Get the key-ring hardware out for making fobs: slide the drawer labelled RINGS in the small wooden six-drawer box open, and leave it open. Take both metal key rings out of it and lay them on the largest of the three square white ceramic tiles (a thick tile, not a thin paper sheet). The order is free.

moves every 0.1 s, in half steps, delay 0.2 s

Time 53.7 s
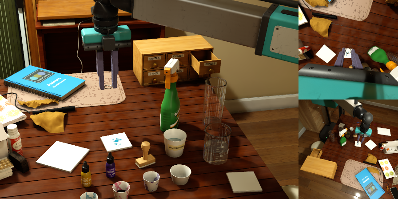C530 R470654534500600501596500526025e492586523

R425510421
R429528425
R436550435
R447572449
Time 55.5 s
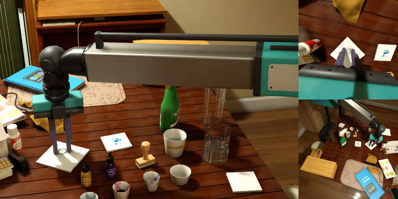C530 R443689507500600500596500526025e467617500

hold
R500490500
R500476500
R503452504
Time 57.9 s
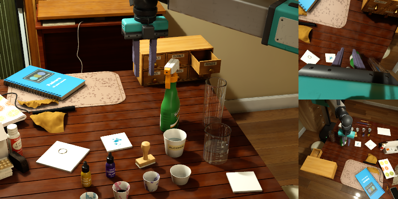C530 R504655564499600500596501526035e524586548

R581502578
R581500578
R581500578
R579500577
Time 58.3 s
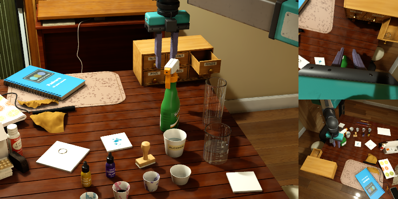C530 R521655580499600500596501526035e539586562

R582500576
R582500576
R578500574
R572502569
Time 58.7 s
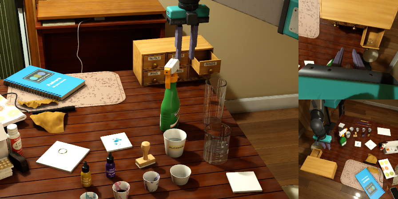C530 R537655595499600500596501526035e553586576

R564502561
R550500548
R536498537
R526500525
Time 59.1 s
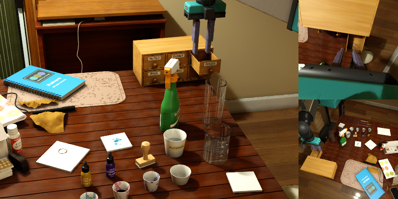C530 R551655608499600500596501526035e565587587

R518500517
R511500510
hold
hold
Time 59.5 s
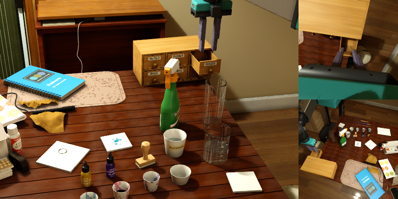C530 R555655612500600500596500526035e568587590

R500500500
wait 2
R502506496
R503516493
R506534487
R506548487
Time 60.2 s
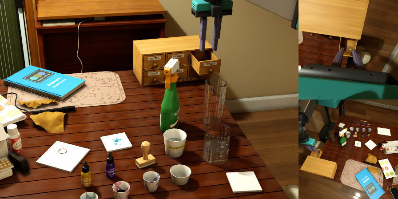C530 R555656611500600500596500526035e568588590

R504556491
R504556497
R502544501
R502534501
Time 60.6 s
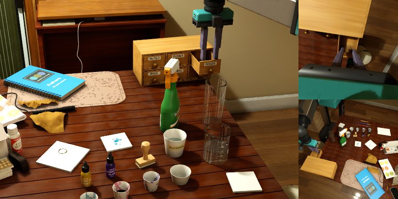C530 R556666609500600500596500526035e569597588

R502522501
R500518500
R500510500
hold
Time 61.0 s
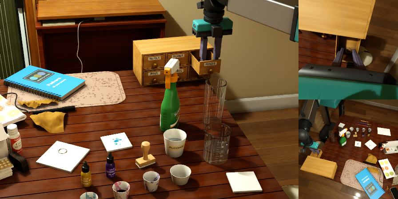C530 R557673610500600500596500526035e570602588

hold
R501502498500500500497
hold
hold
hold
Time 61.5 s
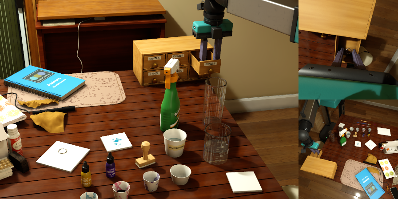C530 R557673609500600500596500526035e570602588

R500502500498500499497
hold
R500502500500500500497
hold
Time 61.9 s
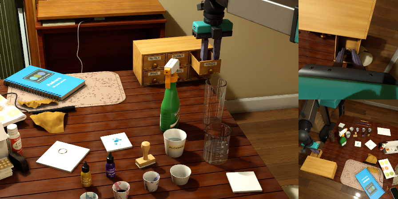C530 R557673609500600500596500526029e569602588

R500502500500500500497
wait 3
R500498500
R500486500
R500464500
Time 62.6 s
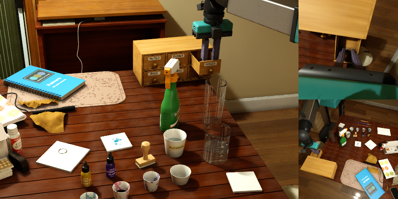C530 R557673609500600500596500526025e570602588

R500440500
R492426494
R477422483
R455438464
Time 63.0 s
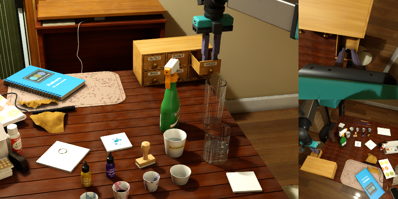C530 R557664609500600500596500526025e569593588

R433468444
R420490431
R417500428
R417500428
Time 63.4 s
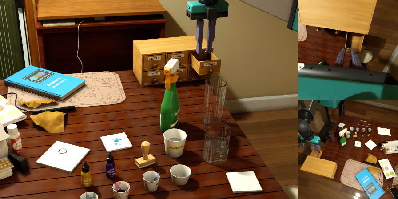C530 R546654601500600500596500526025e558586578

R416500430
R414500429
R414500429
R417500428
